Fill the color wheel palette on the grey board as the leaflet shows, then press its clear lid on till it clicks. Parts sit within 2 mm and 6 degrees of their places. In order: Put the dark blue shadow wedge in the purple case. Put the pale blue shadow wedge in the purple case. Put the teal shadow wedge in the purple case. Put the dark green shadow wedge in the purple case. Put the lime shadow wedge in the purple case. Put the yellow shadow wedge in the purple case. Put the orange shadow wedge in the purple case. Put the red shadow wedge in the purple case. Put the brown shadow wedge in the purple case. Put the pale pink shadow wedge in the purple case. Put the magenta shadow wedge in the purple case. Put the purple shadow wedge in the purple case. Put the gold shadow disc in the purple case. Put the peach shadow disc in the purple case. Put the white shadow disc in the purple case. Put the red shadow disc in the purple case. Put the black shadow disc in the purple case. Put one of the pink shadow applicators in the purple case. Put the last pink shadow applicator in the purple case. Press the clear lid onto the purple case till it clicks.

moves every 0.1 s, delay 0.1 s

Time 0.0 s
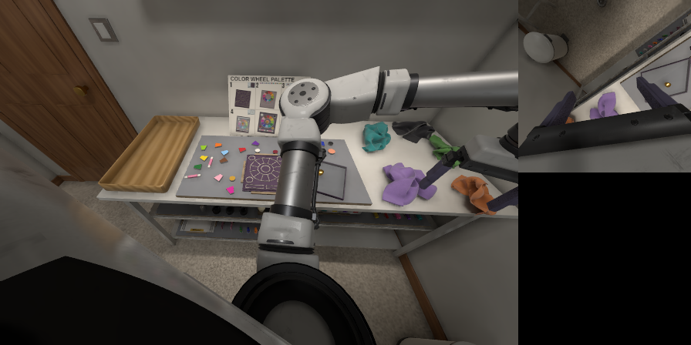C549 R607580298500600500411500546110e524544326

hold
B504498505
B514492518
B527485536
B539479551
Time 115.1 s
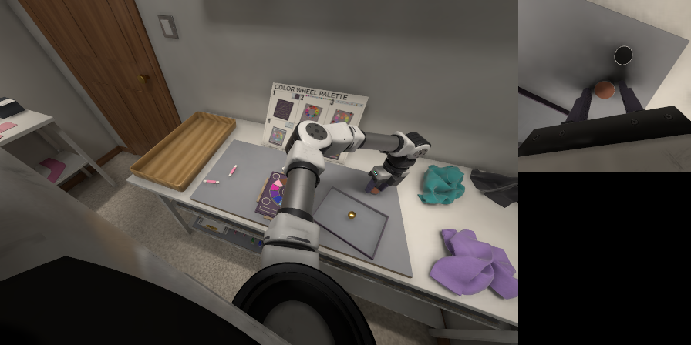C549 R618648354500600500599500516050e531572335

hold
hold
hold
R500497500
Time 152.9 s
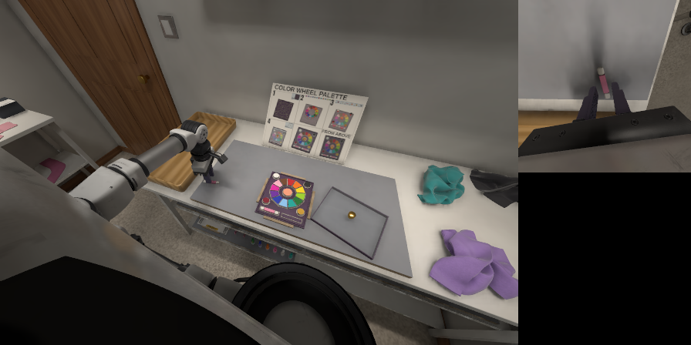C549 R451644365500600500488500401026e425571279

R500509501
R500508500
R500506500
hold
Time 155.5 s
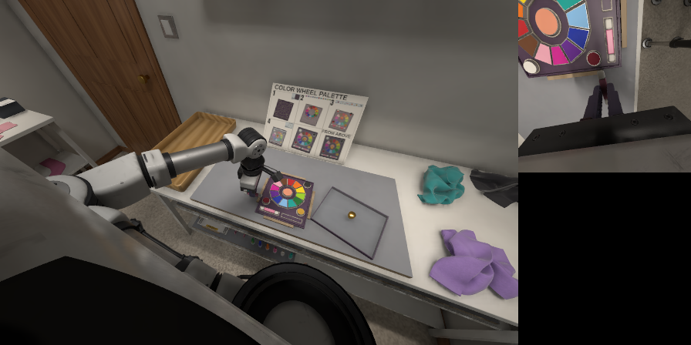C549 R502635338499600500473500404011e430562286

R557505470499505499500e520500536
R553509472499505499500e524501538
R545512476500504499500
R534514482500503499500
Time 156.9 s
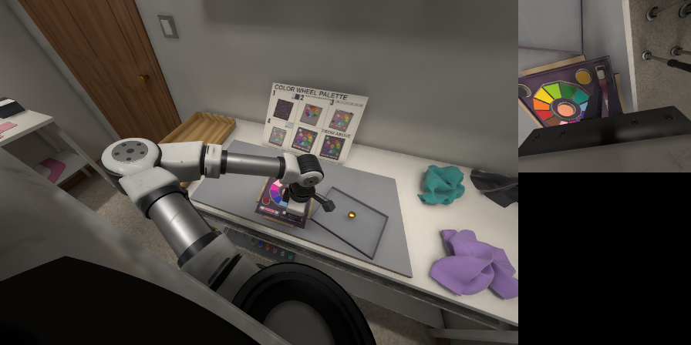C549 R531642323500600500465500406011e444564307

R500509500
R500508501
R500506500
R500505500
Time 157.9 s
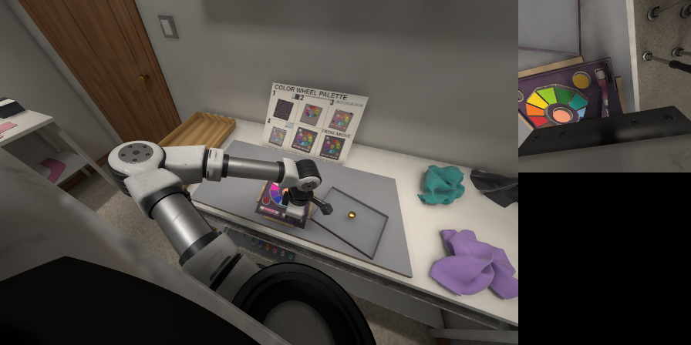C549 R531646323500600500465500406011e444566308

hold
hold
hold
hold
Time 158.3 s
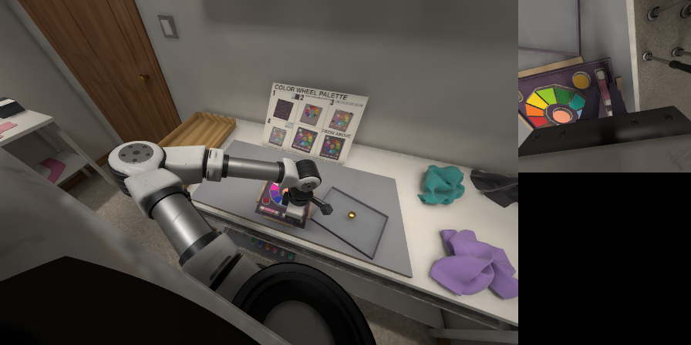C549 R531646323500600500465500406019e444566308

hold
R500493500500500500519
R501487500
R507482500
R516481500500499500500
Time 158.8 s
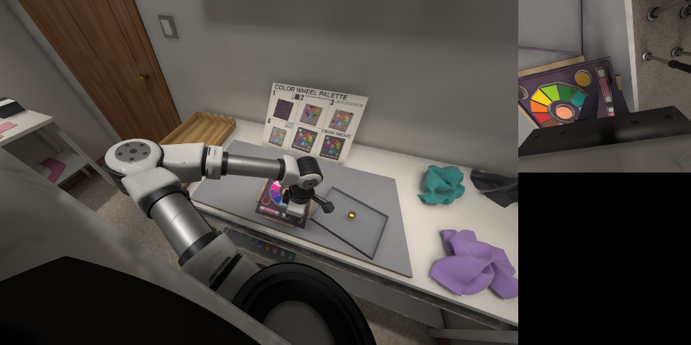C549 R531643323500600500465500406030e444565308

R529483501
R540487501500499500500
R549491500500499500500
R554495500500498500500
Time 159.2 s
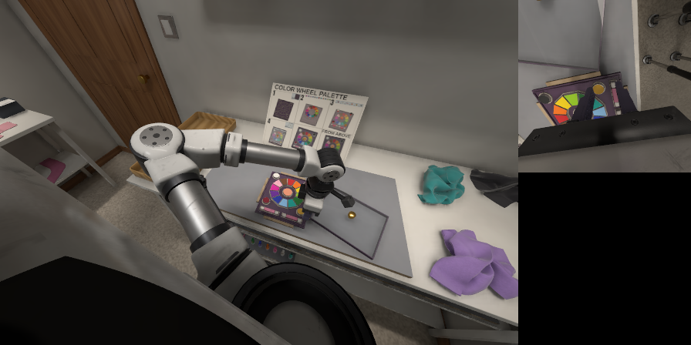C549 R544636323500600500467500406038e453561316

R556498501
R555499501500498499500
R552499500
R546499500500499499500
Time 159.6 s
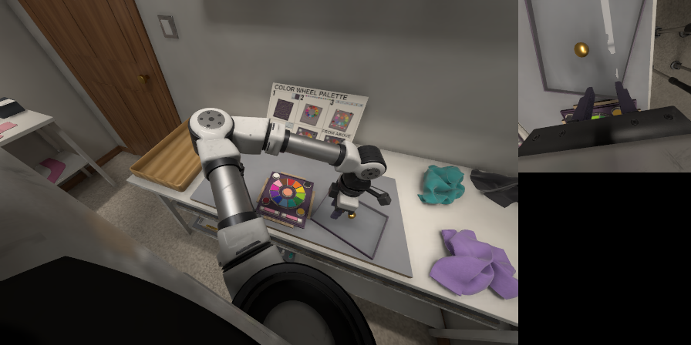C549 R562632320500600500468500405038e471558327

R537501500500499500500
R527503500
R516504501
R508503501
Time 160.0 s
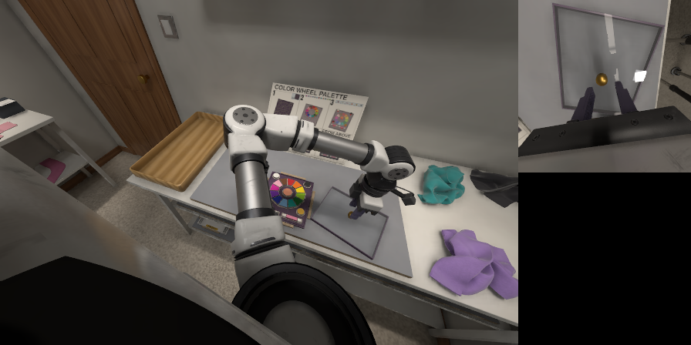C549 R581636324499600500470499404038e492562335

hold
R501500500
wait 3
R500504500
R500508500
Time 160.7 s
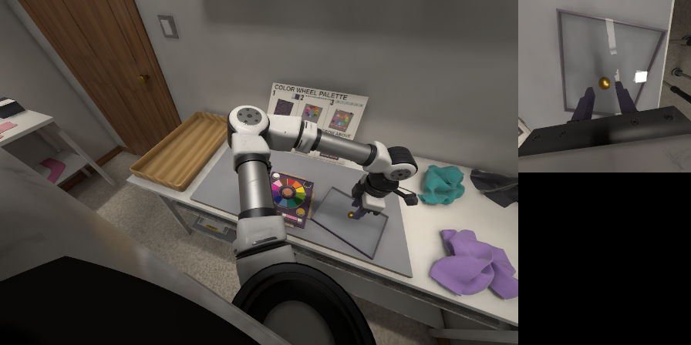C549 R583637324499600500470500404038e494562335

R500511500
R500513500
R500514500
R500513499500499499500
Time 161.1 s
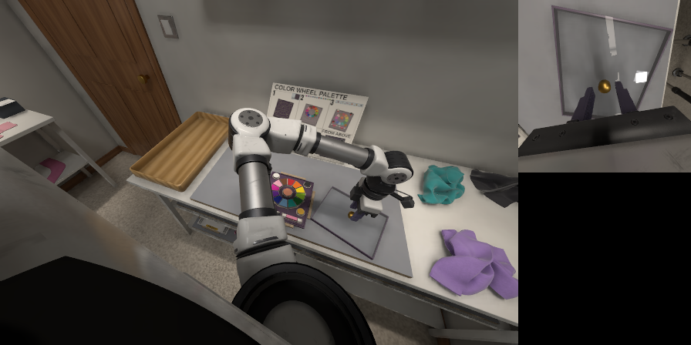C549 R583641324499600500470500405038e495565336

R500510500
R500507500500500500500
hold
hold
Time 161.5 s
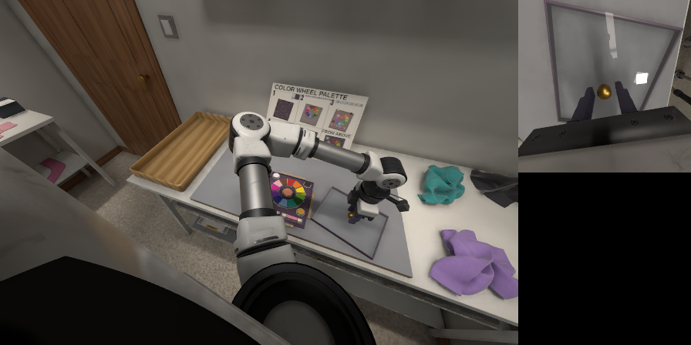C549 R583645324500600500471500404038e495567336

R500500500
hold
hold
R500500500500500500476
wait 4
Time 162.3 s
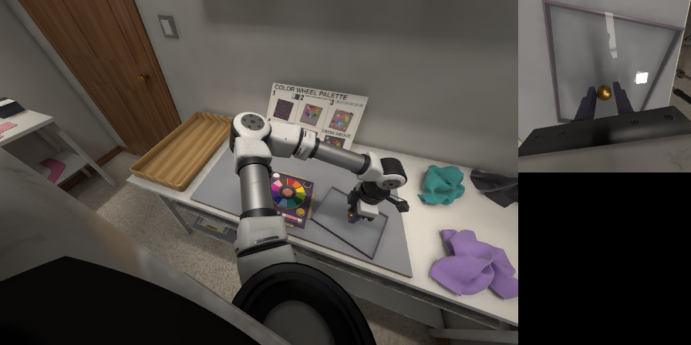C549 R583645324500600500471500404023e495567336

hold
R500497500
R500491500
R496485502500503500500
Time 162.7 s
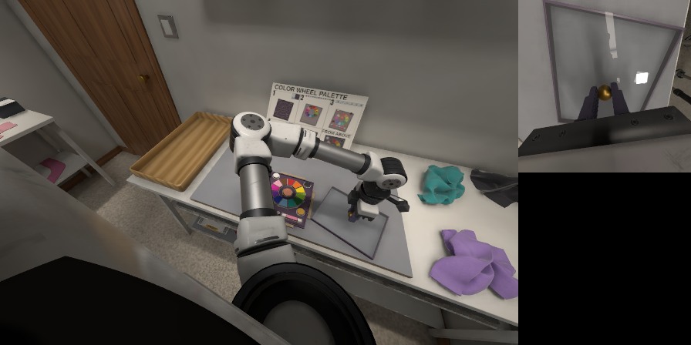C549 R583644324500600500471500404023e495566336

R488480505500507500500
R476480510500515500500e472494493
R464483515500523500500
R453489519500530500500
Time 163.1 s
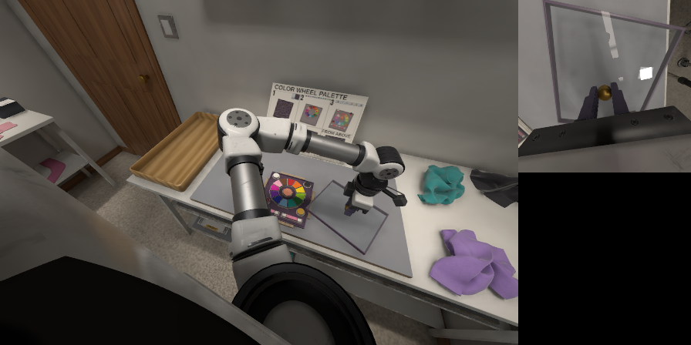C549 R574636328500600500452500413023e484564333

R446493523500535500500
R442496524500538500500
R441498525500538501500
R444501524500537501500
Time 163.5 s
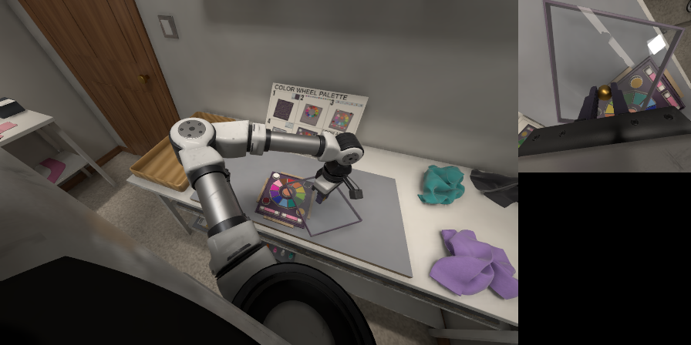C549 R553634336501600500418501443023e466564326

R448504522500534501500
R456507518500529500500
R466510514500522500500
R478510509500515501500
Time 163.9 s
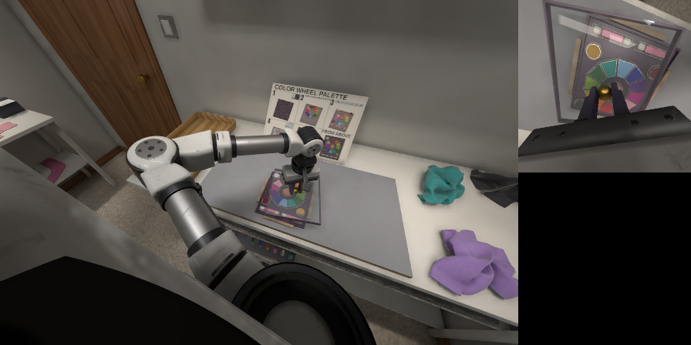C549 R532637345501600499401501488023e447569312

R488507505501509501500
R494503503
R498500501500501500500
hold
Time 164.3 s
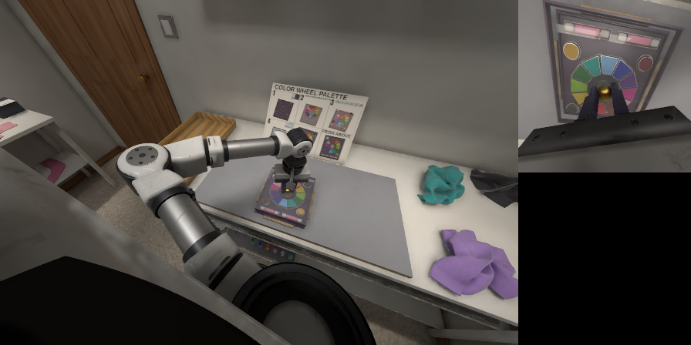C549 R528639346500600500400500497023e445570311

hold
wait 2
R500503500
R501507501
R501509501
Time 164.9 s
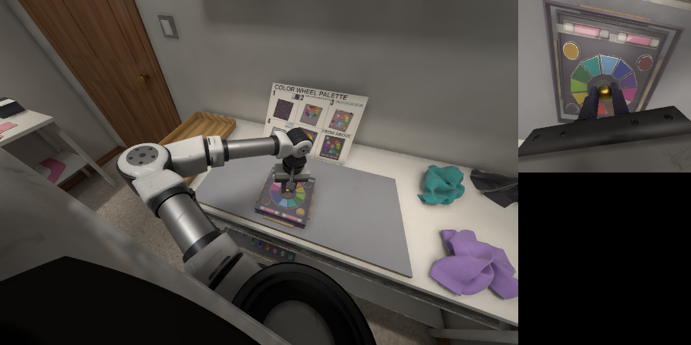C549 R528640346500600500400500497023e446570311

R500508501
R500505500
R500503500
R500502500
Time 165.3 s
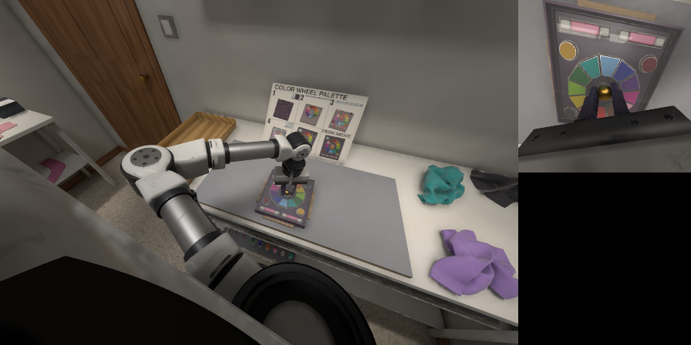C549 R528643347500600500400500497023e446571311

R500501500
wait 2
R500503500
R500506500
R500508500
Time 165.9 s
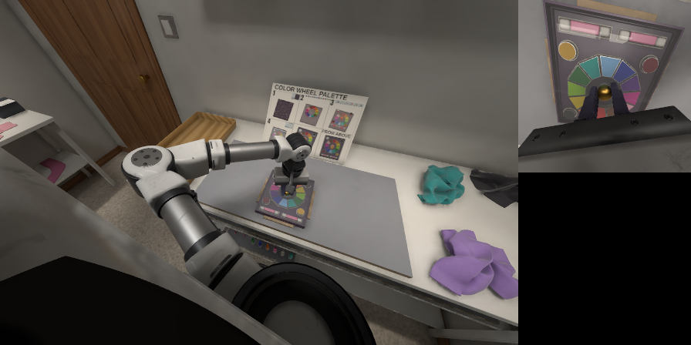C549 R528644347500600500400500497023e446572312

R500510500
R500511500
hold
hold
hold
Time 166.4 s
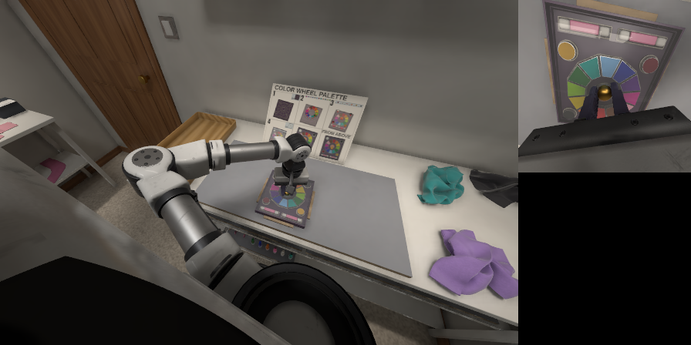C549 R529644347500600500400500497023e446572312

R500507500
R500503500
R500500500
R501497500
R501496500
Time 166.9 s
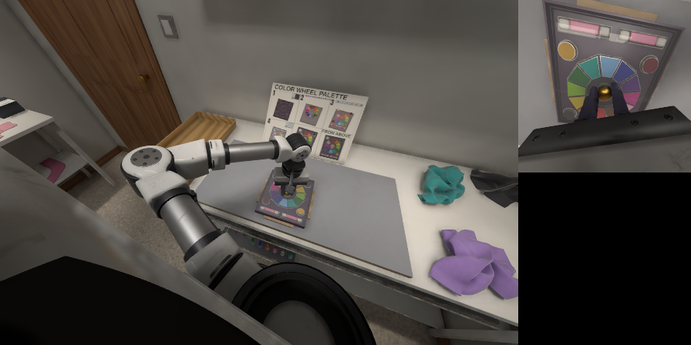C549 R528644347500600500400500497023e446571311

R500495500
hold
hold
hold
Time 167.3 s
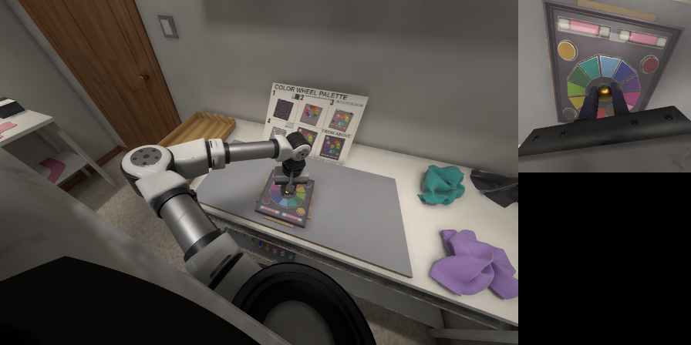C549 R523640343500600500400500498023e440568309

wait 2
R500500500
R500502500
hold
R500500500
hold
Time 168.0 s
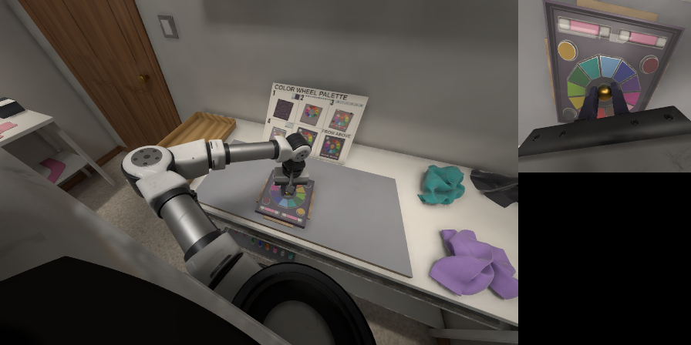C549 R523640343500600500400500498023e440568309

hold
R500500500500501500525
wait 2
R500500499500500500500
hold
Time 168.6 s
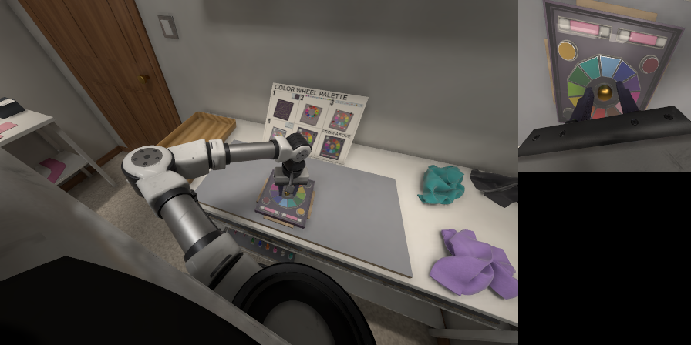C549 R528644347500600500400500497048e446572311

hold
R500497501
R500490500
R500479499
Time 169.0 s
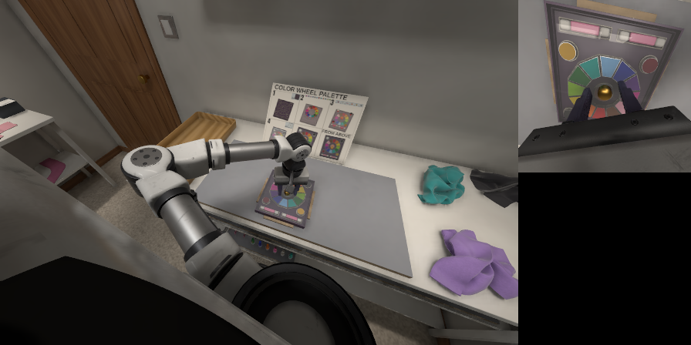C549 R528643347500600500400500497048e446571311

R499467497e497488495
R496459492e493484490
R493455486
R491457482
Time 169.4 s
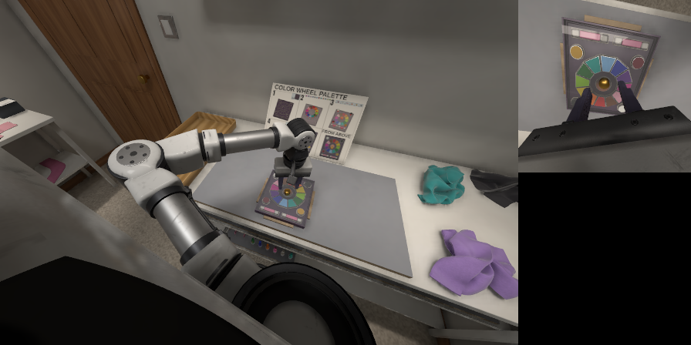C549 R522625341500600500400500499048e439563307

R490463481
R491474484
R494486490
R497494495
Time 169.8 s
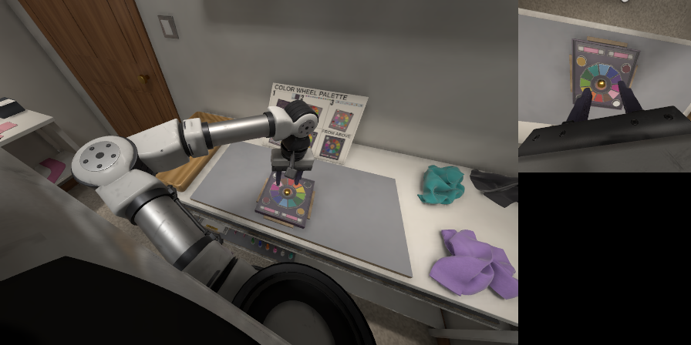C549 R523614337500600500400500497048e440558301

hold
hold
hold
hold
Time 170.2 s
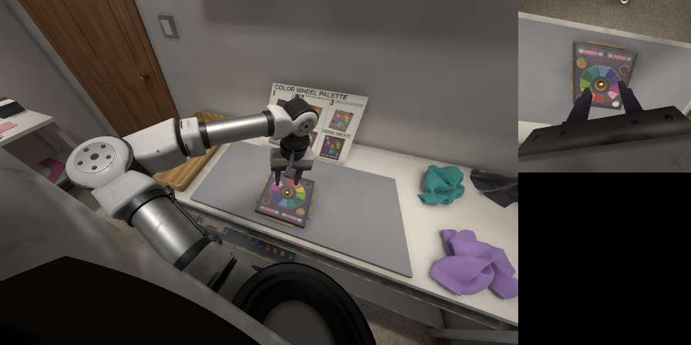C549 R523614337500600500400500497048e440558301

hold
hold
hold
hold
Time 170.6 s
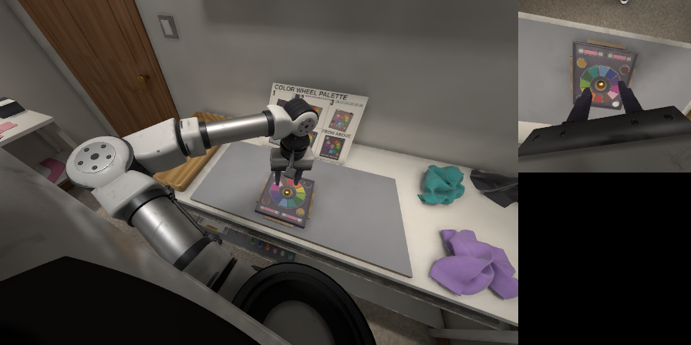C549 R523614337500600500400500497048e440558301

hold
hold
hold
hold
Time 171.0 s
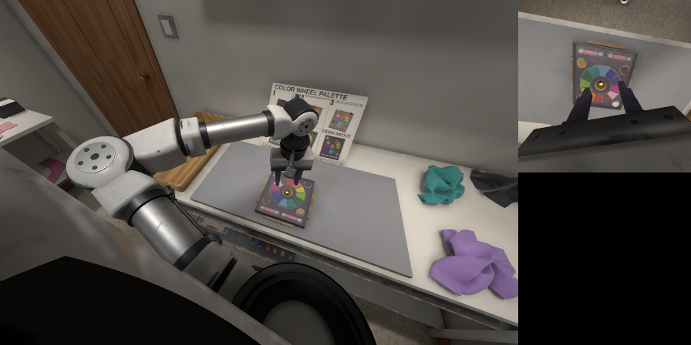C549 R523614337500600500400500497048e440558301

done
